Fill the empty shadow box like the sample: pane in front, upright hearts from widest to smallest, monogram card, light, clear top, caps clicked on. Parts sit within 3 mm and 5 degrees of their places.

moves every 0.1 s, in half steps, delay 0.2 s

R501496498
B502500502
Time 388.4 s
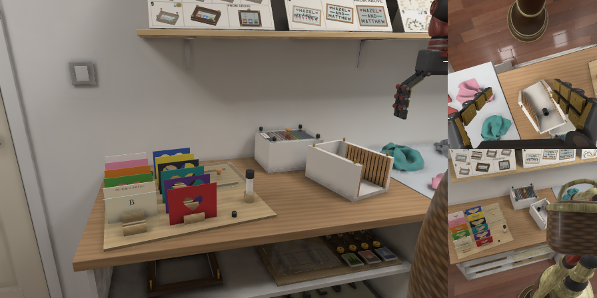C519 R638547446500600500400500501132e624400376

B506500508
B512500517
B518500526
B523500534
B528501541
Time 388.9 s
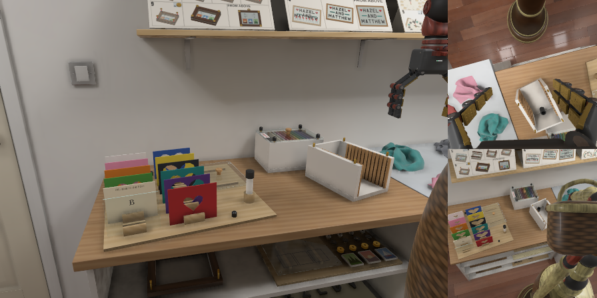C519 R634547450500600500400500498132e623400379

B532501547
R499496496 B536501552
B538501555
B539501557
B539502557
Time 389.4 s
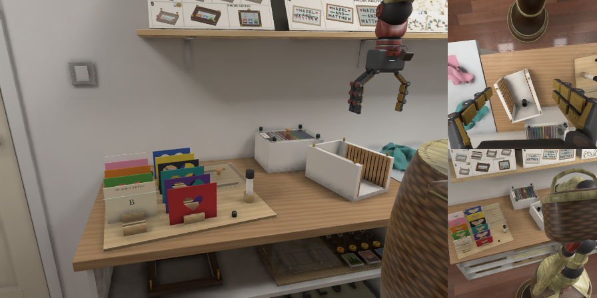C519 R611547467500600500402500482132e612401394

B539502556
B537501553
B534501550
B531501545
B527500538
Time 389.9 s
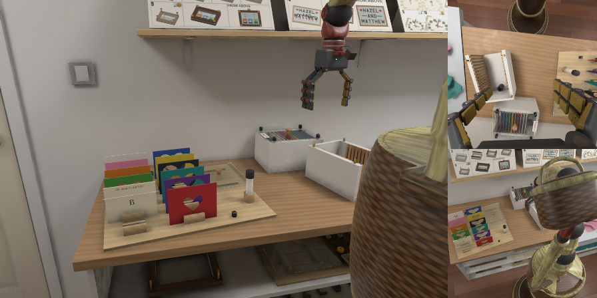C519 R578547484500600500407500463132e595400412

B521500530
B515500522
B509500514
hold
hold
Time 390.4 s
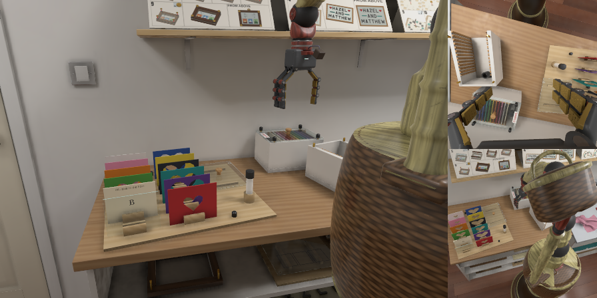C519 R559547490500600500412500452132e582400421

hold
hold
hold
hold
hold
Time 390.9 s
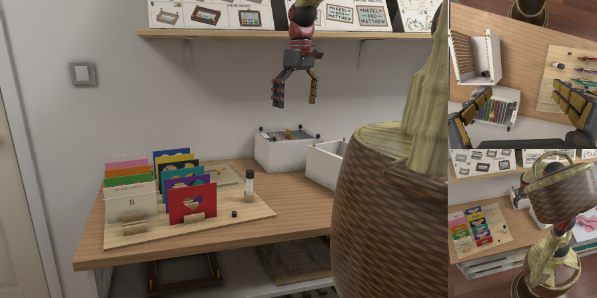C519 R558547490500600500412500452132e581400422

hold
hold
R502502499
R501516498e496524509
R501532498e496540507
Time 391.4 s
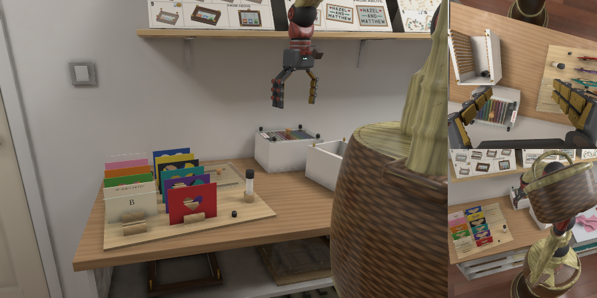C519 R558547490500600500412500452132e581400422

R501546496e496552509
R502550499e495552511
R502546499e496550509
R502540499e498548508
R502536499e497546505
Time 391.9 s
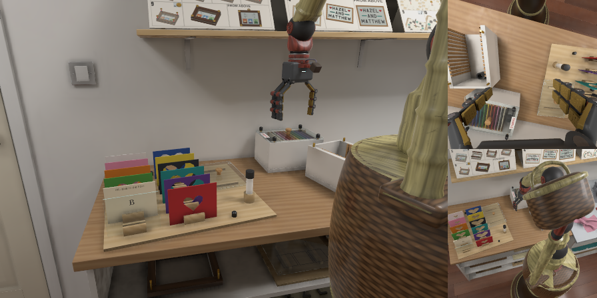C519 R558558490500600500412500452132e580409423

R502538499e497546505
R501538498e497548505
R501536498e497546503
R501526498e500540500
hold
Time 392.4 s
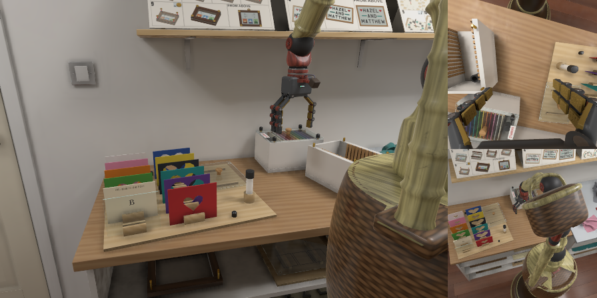C519 R558569490500600500412500452132e580420423

hold
hold
hold
hold
hold
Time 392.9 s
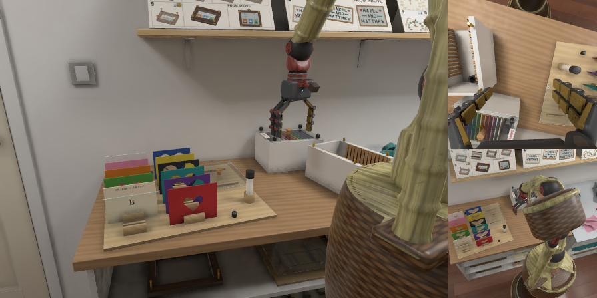C519 R558571490500600500412500452132e581425422

hold
Re499508502
Re501512498
Re501514496
Re502516494
Re502518492
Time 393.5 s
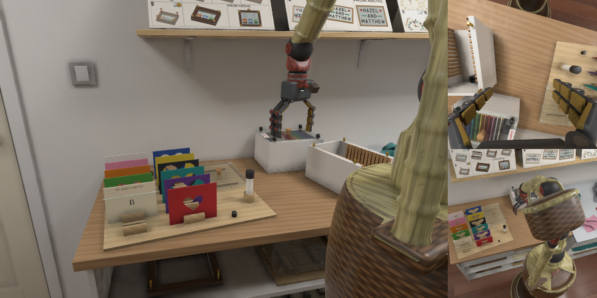C519 R558571490500600500412500452132e581426421

R502496499e503522490
Re503522488
Re503526488
R501496498e503526488
Re503526488
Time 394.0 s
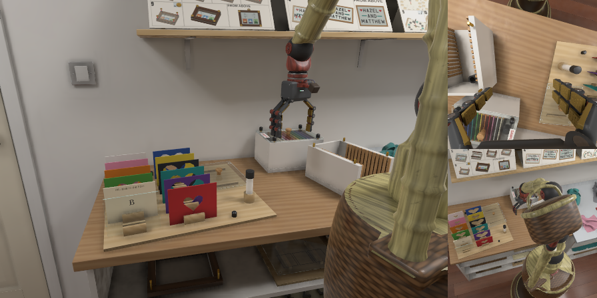C519 R558571490500600500412500452132e582429417

Re503526490
Re503526490
Re503526490
Re502526492
Re502526492
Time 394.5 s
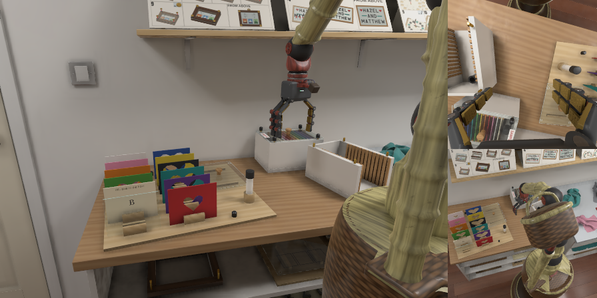C519 R558571490500600500412500452132e584435412

Re502526492
Re502526492
Re502526494
R502498499e502526494
Re502526494
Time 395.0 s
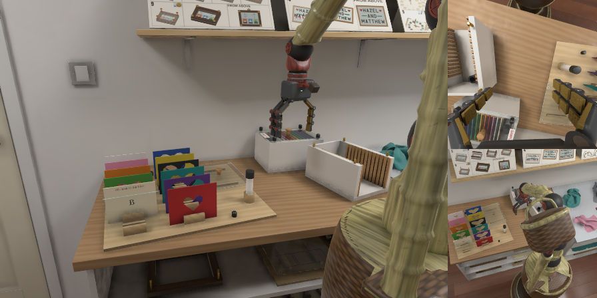C519 R558571490500600500412500452132e585441408

Re502526494
Re502526494
Re502526494
Re501526496
Re501526496
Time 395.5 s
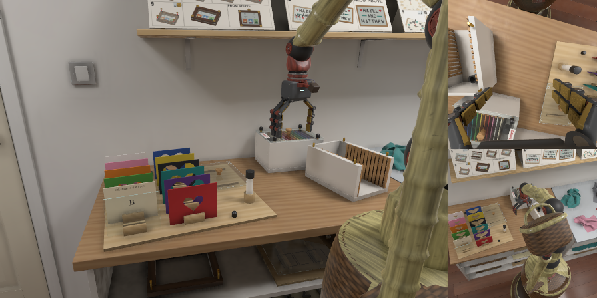C519 R558571490500600500412500452132e586447405

Re501526496
Re501526496
R501498498e501526496
Re501526496
Re501526498
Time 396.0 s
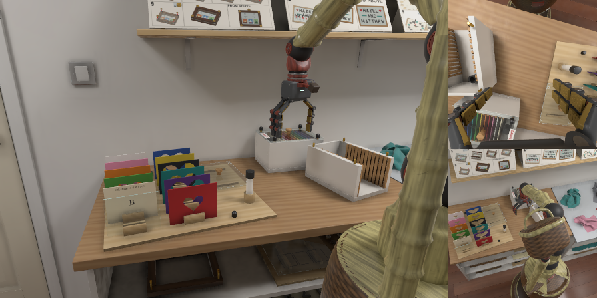C519 R558571490500600500412500452132e587453401

R502498499e500520500
Re499512504
hold
Re497504510
hold
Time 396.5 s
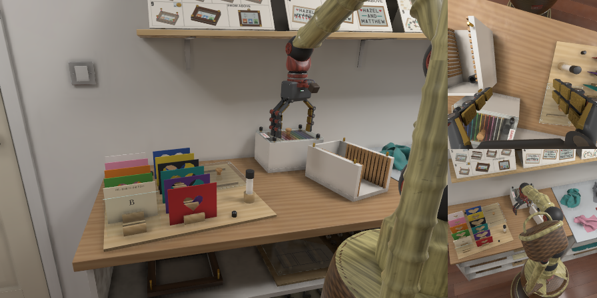C519 R558571490500600500412500452132e588458399

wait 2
R499474498
R491456494500502500460
R465464476493514502460
R438492459484526506460
R419508452481532508500
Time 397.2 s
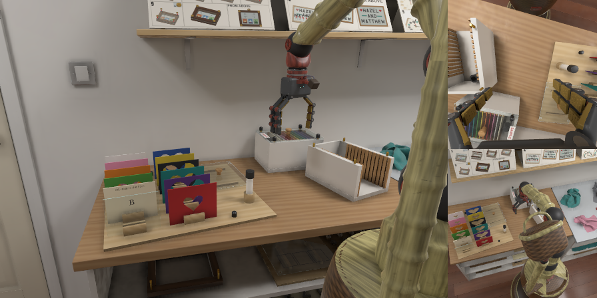C519 R557567489500600500412500452132e588457398

R414512449480534507460
R413510444479534509460
R413508444481534510460
R413508444481534510460
R413510446479536509460
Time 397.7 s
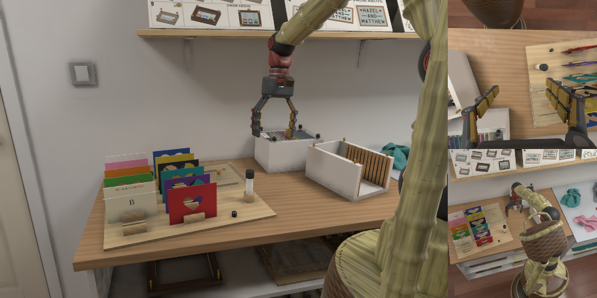C519 R537568478493599486403490479104e584458400

R415510447479536509460
R415510447481534510460
R415508447481534510460
R415510447481534510468
R415510447480536511500
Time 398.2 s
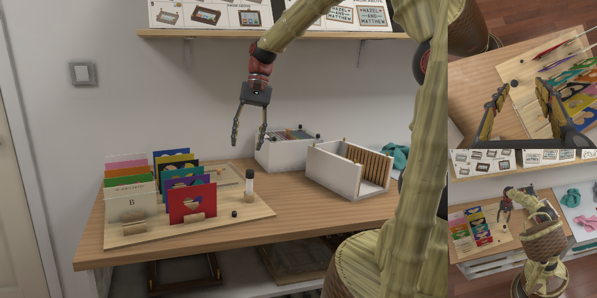C519 R514571464481595474402483512058e578460401

R414510449480536511500
R414508449481536510500
R414508449481534510500
R415508447481534510500
R415508447481536510500
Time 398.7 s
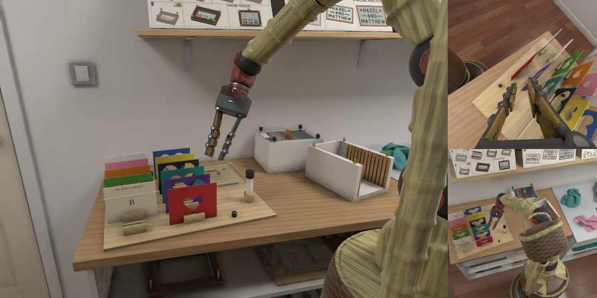C519 R491574451465588467412481544026e572462402

R414508449481536510500
R414508449481536510500
R414508449481536510500
R416508449480536511500
R416510449480536511500
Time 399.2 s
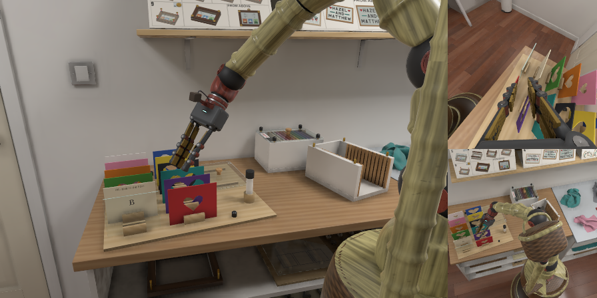C519 R468577437449579466431486571026e566463400

R416508449481536510500
R420508450481534508500
R429508457483530508500
R450508470488522507500
R473508483495514505500
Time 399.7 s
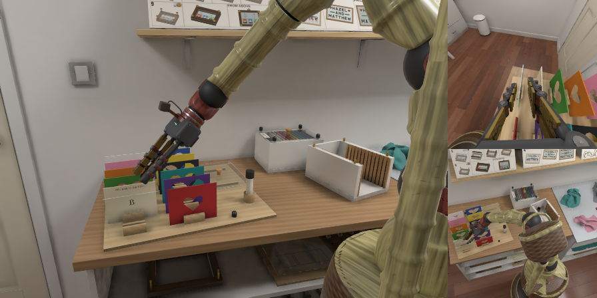C519 R446580424434570472457496590026e559466396

R493504494
R501498498499502502500
hold
hold
hold
